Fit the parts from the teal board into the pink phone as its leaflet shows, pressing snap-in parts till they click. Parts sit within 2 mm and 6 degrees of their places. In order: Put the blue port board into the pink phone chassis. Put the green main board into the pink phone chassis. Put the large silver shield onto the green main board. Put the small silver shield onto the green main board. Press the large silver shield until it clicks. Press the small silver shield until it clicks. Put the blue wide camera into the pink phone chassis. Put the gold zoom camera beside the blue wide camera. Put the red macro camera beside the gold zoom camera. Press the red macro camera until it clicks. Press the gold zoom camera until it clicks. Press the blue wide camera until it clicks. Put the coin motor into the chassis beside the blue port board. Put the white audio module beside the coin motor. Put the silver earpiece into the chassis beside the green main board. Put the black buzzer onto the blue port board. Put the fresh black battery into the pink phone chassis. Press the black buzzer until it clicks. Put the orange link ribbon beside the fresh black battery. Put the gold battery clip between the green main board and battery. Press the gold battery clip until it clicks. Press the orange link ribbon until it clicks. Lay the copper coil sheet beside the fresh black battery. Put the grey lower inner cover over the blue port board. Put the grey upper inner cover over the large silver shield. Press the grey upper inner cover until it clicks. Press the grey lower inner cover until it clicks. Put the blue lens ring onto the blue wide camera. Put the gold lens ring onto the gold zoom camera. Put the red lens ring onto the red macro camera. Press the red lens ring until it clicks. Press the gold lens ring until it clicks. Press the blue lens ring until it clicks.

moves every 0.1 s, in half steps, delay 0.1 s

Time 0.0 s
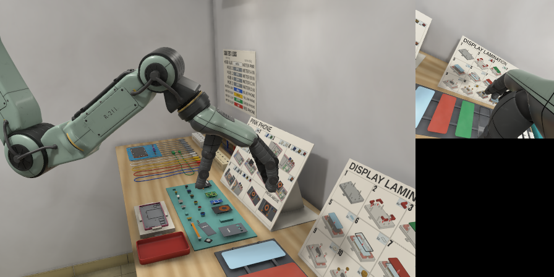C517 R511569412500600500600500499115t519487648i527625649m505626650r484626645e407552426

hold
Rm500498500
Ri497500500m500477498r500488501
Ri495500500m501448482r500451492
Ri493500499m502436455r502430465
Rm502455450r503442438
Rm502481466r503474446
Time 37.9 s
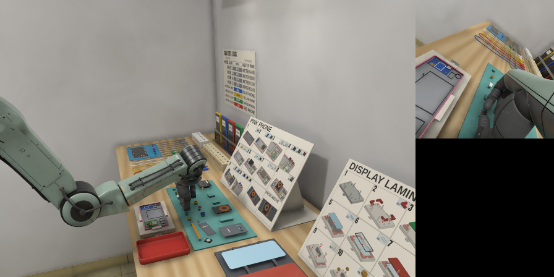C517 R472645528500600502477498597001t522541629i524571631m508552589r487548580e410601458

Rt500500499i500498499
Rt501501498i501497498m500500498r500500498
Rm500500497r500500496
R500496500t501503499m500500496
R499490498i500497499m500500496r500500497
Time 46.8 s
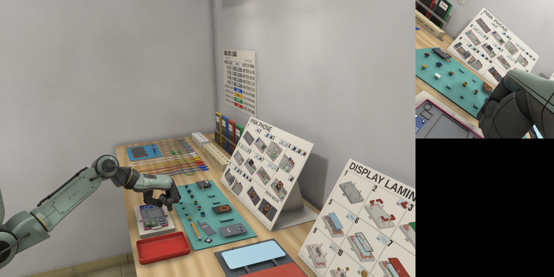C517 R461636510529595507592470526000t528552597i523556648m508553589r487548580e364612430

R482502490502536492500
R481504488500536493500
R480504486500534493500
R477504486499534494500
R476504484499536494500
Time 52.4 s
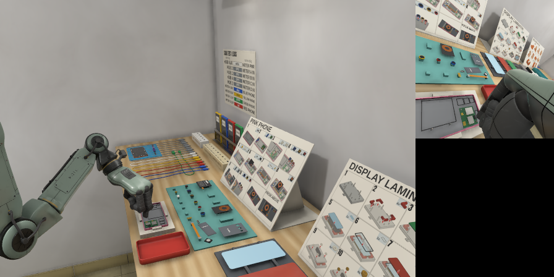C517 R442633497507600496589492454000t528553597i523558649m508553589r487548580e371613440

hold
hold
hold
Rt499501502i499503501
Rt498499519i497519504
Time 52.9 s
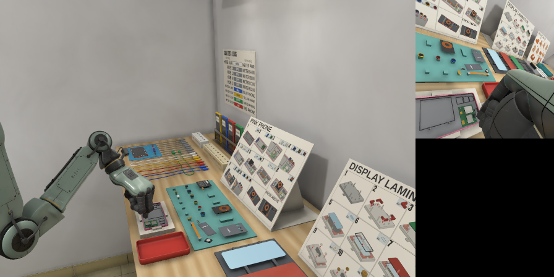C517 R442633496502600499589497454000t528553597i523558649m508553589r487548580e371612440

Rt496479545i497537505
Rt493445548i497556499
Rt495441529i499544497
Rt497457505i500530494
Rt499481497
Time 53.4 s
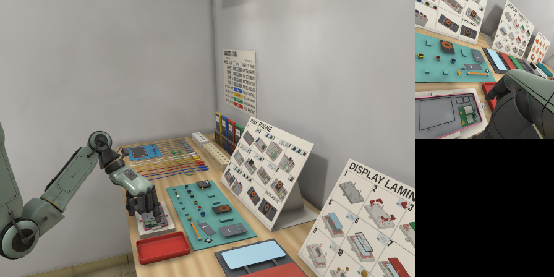C517 R442633496503600499589497454066t520499650i520616651m508553589r487548580e371612440

Ri500506498
hold
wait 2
R502496503500498500500t500506501i500493502
R505492509500496500500t500510502i500489502
R509492515500494500500t500512501i500488501
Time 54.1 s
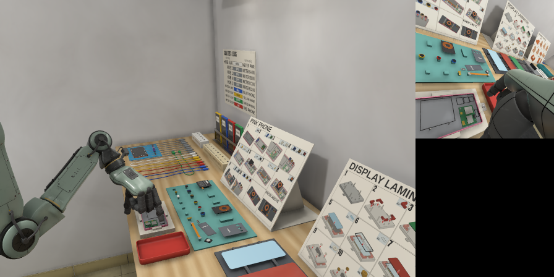C517 R443632497503600499589497455077t520491648i520621649m508553589r487548580e372612441

R512496521500492500500t500511500i500489500
R514496527500490500500t500510500i500490500
R517496532500490500500t500510500i500490498
R518496538500488500500t500509497i500490492
R521498543500488500500t500510491i500490487
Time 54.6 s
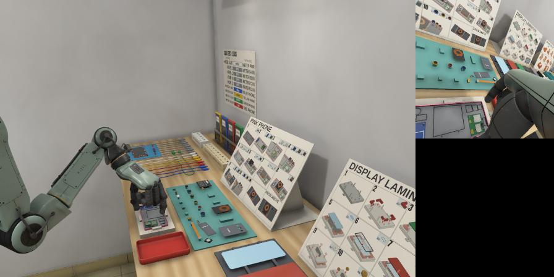C517 R447631504502600498593497462050t520508649i520601649m508553589r487548580e374612445

R525498546500486500500t501510485i502491484
R526498547503484501500t502509483i502491488
R527500549503484501500t502508489i502491494
R528500551502484499500t501508495i501491499
R526498552502484499500t500510498i501490500
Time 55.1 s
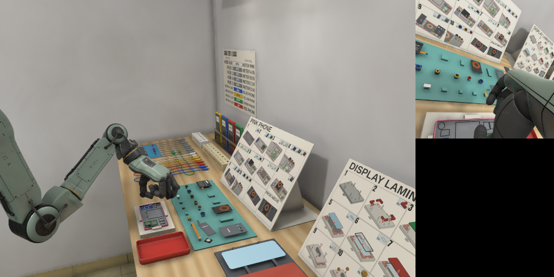C517 R454631517502600499597498476026t522524630i522585630m508553589r487548580e380610454

R526498552502484499500i501495500
R528500551502484499500t500505500i500495500
R528500551502484499500t500505500i500496500
R528500551500484500500t500501500i500499499
R526500552500482500500t501499499i501497499m500500498r500500497
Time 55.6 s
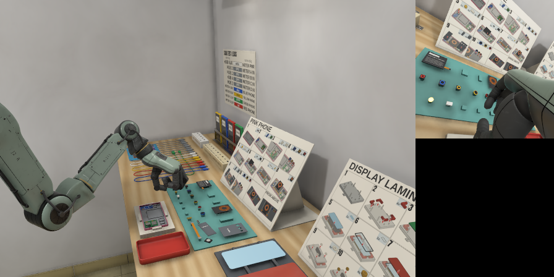C517 R461631532502600499600498491010t522535629i523576631m508553589r487548580e386607463

R526500552502482499500t500498500i500498500m500500501r500500499
R525502550502484499500t500503500m500500501
R526504547502486499500r500500501
R525506546502484499500t500504500r500500501
R521510543502486499500t500500499i500498499m500500499r500501500
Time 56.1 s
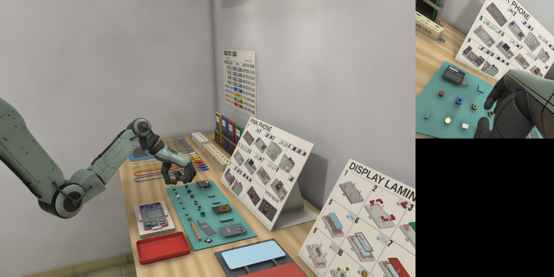C517 R469631546502600500600498507008t522537629i524574631m508553589r487548579e392603471

R519514540502488499500t500500499i500497499m500500497r500501497
R518516534502488499500t500501500i500500501m500500501r500500501
R515520526502488499500t500501500i500499500m500500501r500499501
R511522519502490499500t500501500m500500498r500500499
R507522512502492499500t500501501i500501500m500500501r500500501
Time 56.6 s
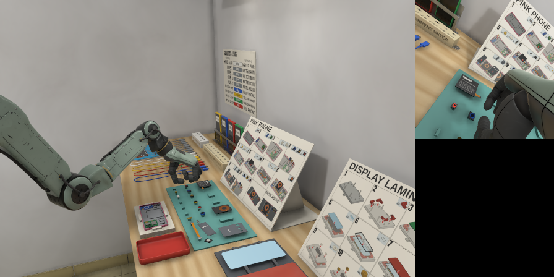C517 R474636555502600500598498519006t522538628i524573631m508552589r487548580e396600476

R504520507502494499500t500501501r500500501
R503520505502496499500m500500502
R500516504502496499500
R498512501500496500500
hold
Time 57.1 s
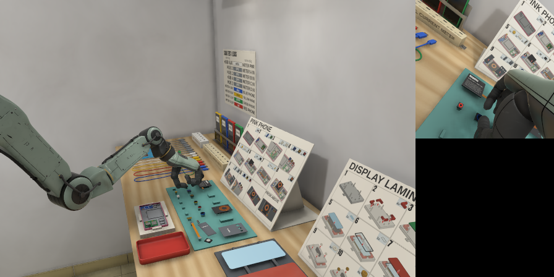C517 R475641557503600501597497524005t522539629i524574631m508552590r487548580e397600476

hold
hold
R500508500500502500500
R500516500
R500516500
R500512500
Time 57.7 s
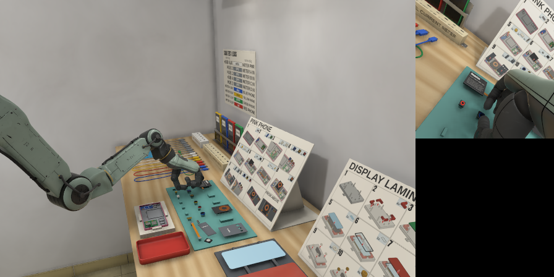C517 R475643557503600500597497524005t522539629i524574631m508552590r487548580e396600476

R500506500
R500502500
hold
Rt500503500i500496500
Rt500505500i501495500
Ri501495500
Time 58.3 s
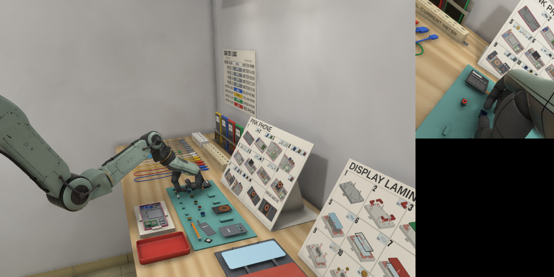C517 R475645557503600500597497524004t522539629i524573631m508552590r487548580e396600476

Rt500504500i501495500
Rt500500499i500498499m500500499r500500499
Rt500501498i500498498m500500497r500500497
R500498500m500500496r500500496
R500492500t500504499i500497499m500500496r500500496
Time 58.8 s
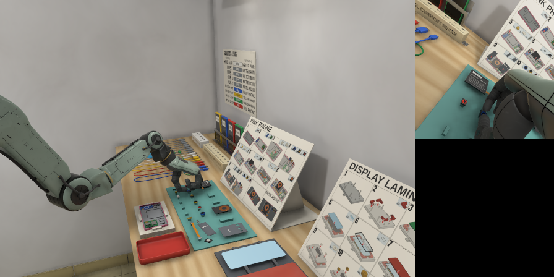C517 R475645557503600500597497524001t522541629i524570631m508552588r487548579e396600476

R500486500m500500497
R499484498t501504499m500500497r500501498
R500486500
R500492500
hold
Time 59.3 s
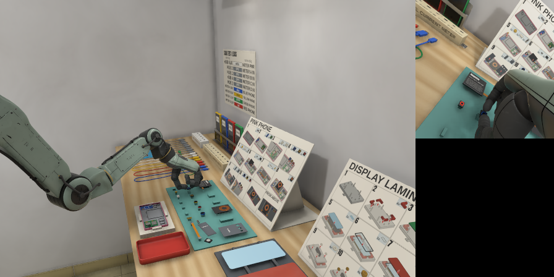C517 R475642557503600500597497524001t522541629i524570632m508552583r487549574e396600476

hold
hold
R498490492500492500500
R494482483500480500500
R490482471501472502500
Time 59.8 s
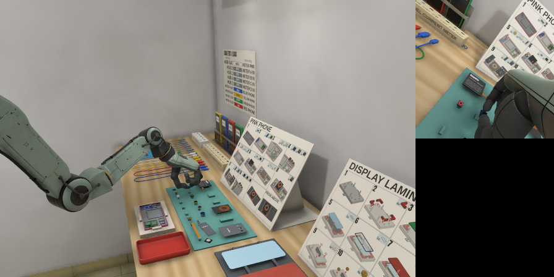C517 R474640556503600500596497528001t522541629i524570632m508552583r487549574e396601475

R487486463501468502500
R487492459501466502500
R486494457500466500500
R485496455500466500500
R483498456501466502500
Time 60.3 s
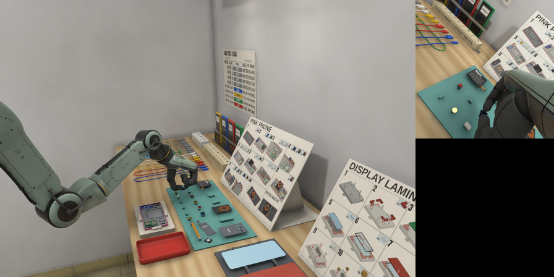C517 R471637546502600502582497557001t522541629i524570632m508552583r487549574e393606464

R484498458499466503500
R486498457499464503500
R486500457501464502500
R486502457500466500500
R483502456498466501500
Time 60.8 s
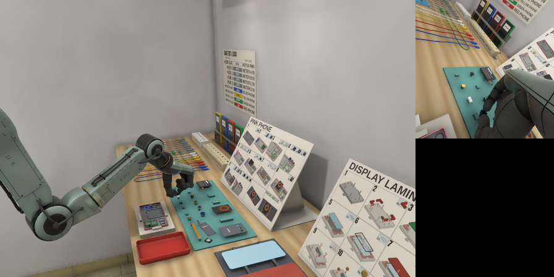C517 R466637534501600503559497581001t522541629i524570632m508552583r487549574e390609454

R484500458499466503500
R486500457499466503500
R486502457499466503500
R484502458498464501500
R483502456498464501500
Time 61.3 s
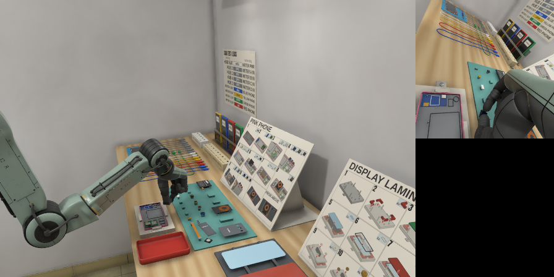C517 R462637522500600503529498596001t522541629i524570632m508552583r487549574e389610448

R483504456499466503500
R484508458499466503500
R485510460497466502500
R486512462497468502500
R489516467499470503500
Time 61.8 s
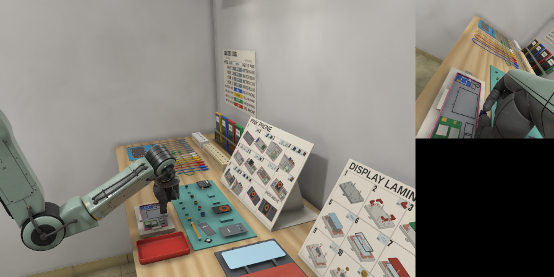C517 R457638510500600502495498600001t522541629i524570632m508552583r487549574e390610446

R492520475499474503500
R495520487497482502500
R497518495498490501500
R499510498498496501500
hold
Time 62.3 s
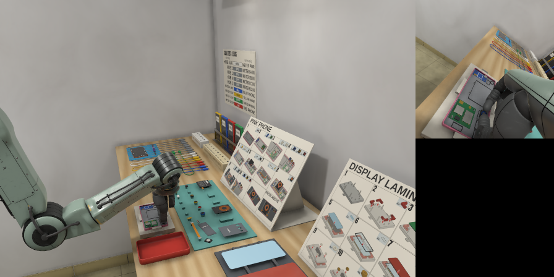C517 R455643506498600502477498597001t522541629i524570632m508552583r487549574e391610445

hold
R500502500
R500504500t500502499r500500499
Rt500501500i500499500r500500499
Rt500499500i500501500r500500501
Rr500500501
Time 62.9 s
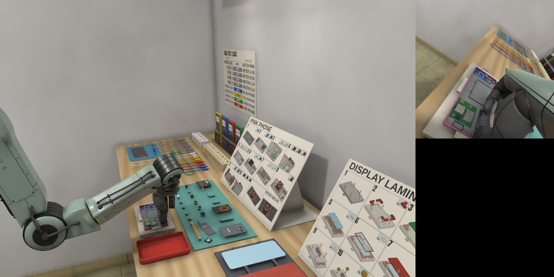C517 R455644506498600501477499597001t522541630i524570632m508552583r487550573e392610445

Rt500498500i500502500
Rt500499500m500500503r500499502
Rt500500499i500501499m500499504r500499504
R498496501t500501499m500499504r500499504
R500490500m500500503r500500503
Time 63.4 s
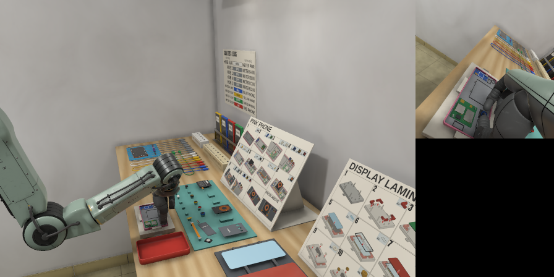C517 R455644506498600501478499597003t522540629i524572631m508552586r487548577e392610445

R503484501m500501502
R505482501m500501502r500500501
R505482501m500501502
R504482500
R503488501
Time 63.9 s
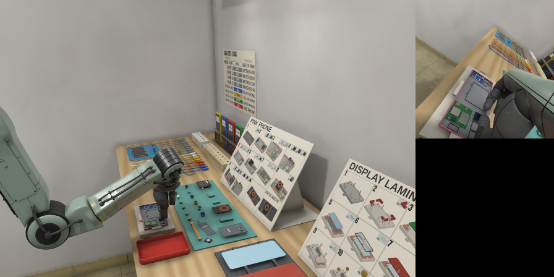C517 R456639506498600501477499597003t522541629i524572631m508552589r487548579e393609446

hold
hold
hold
R505496509499510498500t500499500i500501500
R511492519499522498500
R514494527500530500500
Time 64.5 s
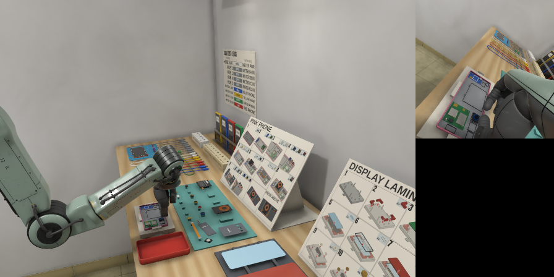C517 R457638507498600501481499598003t522540629i524572631m508553589r487548579e394609446

R517496532502534499500
R520496533502536499500
R520498533502536499500
R518500534502536499500
R518500534501538497500
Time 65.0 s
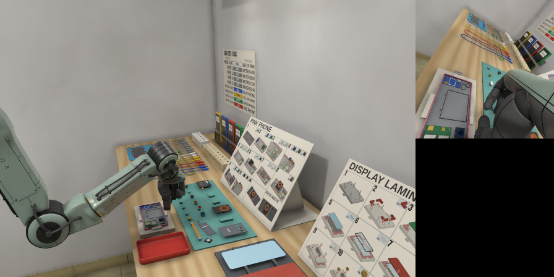C517 R462637515498600501512499599004t522540629i524573631m508553590r487548579e392609447

R518500534501538497500
R518500534502536499500
R518500534501536497500
R518500534501536497500
R516500535501536497500
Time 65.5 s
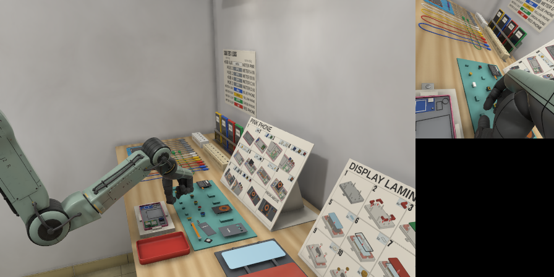C517 R467637525500600502546499589004t522540629i524573631m508553590r487548579e390609450

R516500535501538497500
R519500535502538499500
R519500535500536500500
R518502534499536498500
R518504534501536497500
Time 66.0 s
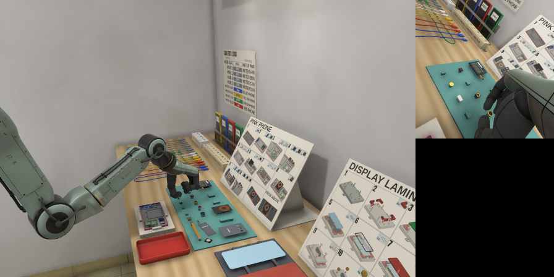C517 R472637534500600502574499567004t522540629i524573631m508553590r487548579e391608456

R516506535501536497500
R516506535499536498500
R516508530499534498500
R514510527501532497500
R510514520499526498500
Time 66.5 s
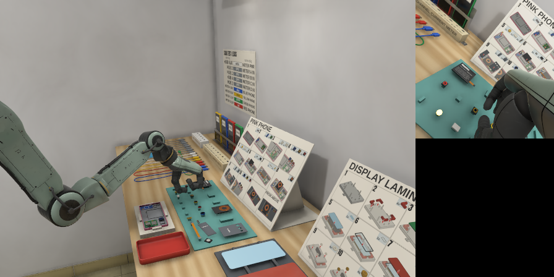C517 R477639544502600501593498538004t522540629i524573631m508553590r487548579e394605465

R504514511500518500500
R502508503500510500500
hold
R500500500
hold
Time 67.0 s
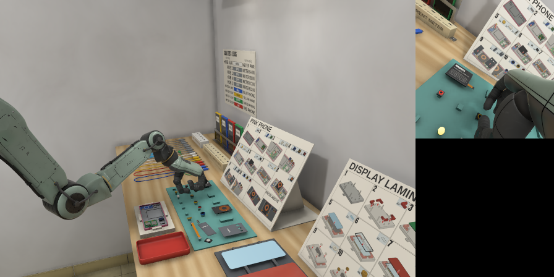C517 R478641546502600501597498523004t522540629i524573631m508553590r487548579e396603469

R500502500
R500508500
R499514498
R499514498
R500512500
R500508500
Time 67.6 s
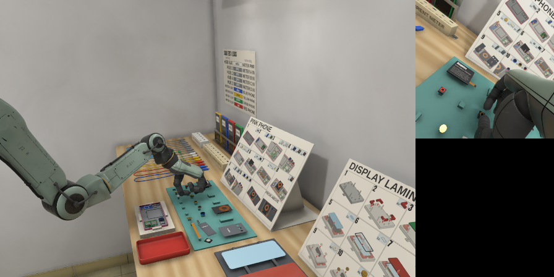C517 R478644546502600500597498523004t522540629i524573631m508553590r487548579e395603469

hold
hold
Rt500502500i500498500
Rt500505500i500495500
Rt500505500
Rt500504500i501495500
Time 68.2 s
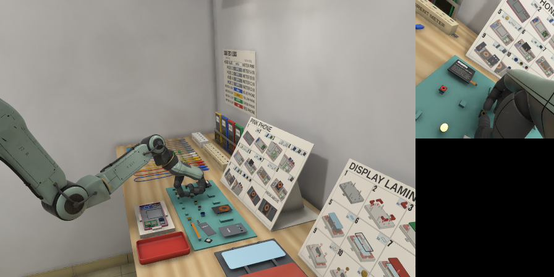C517 R478645546502600500597498523001t522542629i524571631m508553590r487548579e395603469

Rt500500499i500498499
Rt501501498i501497498m500500497r500500498
Ri500498498m500499496r500500497
R500494500t500504499i500497499r500500496
R500488500m500500496
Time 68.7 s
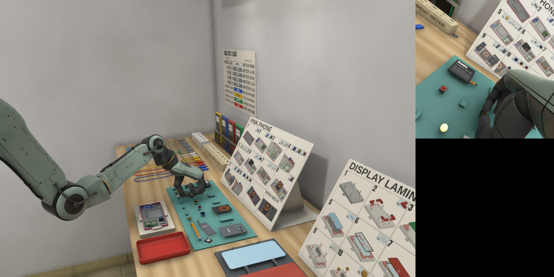C517 R478645546502600500597498523000t522542629i525569631m508553587r487548578e395603469

R500484500r500501497
R500484500
R500488500
hold
hold
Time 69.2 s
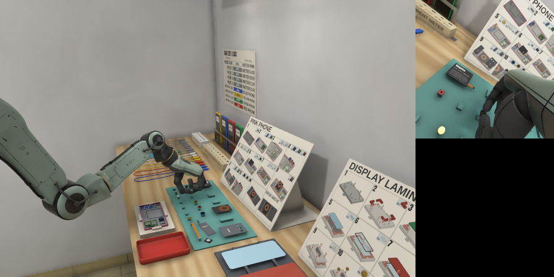C517 R478641546502600501597498523000t522543629i524569631m508553583r487549574e396603469

hold
R496490493
R491482482501500497500
R484482465500502496500
R476484452
R469490437500502496500
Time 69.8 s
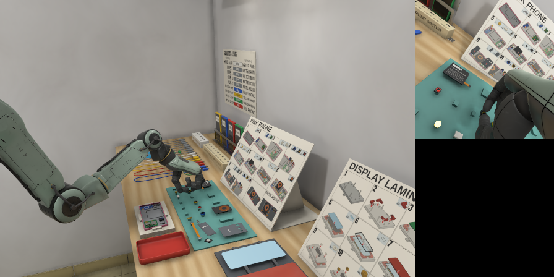C517 R476638542504600501597496523000t522543629i524569631m508553583r487549573e393605466

R465494426
R460498417497502495500
R460500414497502495500
R460502414499502494500
R461504419
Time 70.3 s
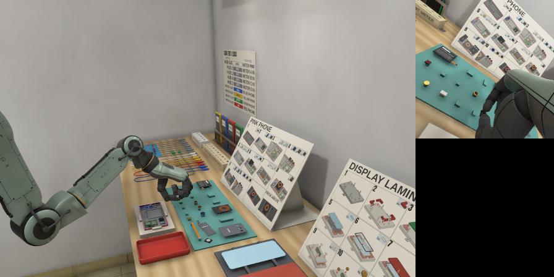C517 R466637522509600500597491521000t522543629i524569631m508553583r487549573e380611449

R463508427498502497500
R469512437498502497500
R477518451498502497500
R483522464498502497500
R489522478
